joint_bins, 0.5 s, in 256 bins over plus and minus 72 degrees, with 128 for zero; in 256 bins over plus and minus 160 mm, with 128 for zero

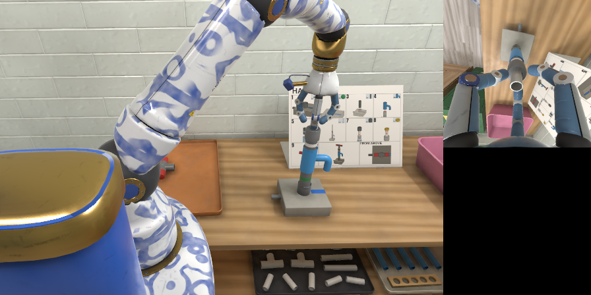R joints 71 37 29 79 -18 68 -19, 384 -423 1049, 1 0 -100, 94 -35 1, 36, tips 0 -25 143, 29 13 146, -18 13 142. Torso joints 581. Base. Camera -340 -145 1442, 84 -3 -54, -4 -100 -1

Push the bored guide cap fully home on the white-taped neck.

128 128 128 128 128 128 128 43 128 134 130 119 126 129 133 124 131 128 128 128 128
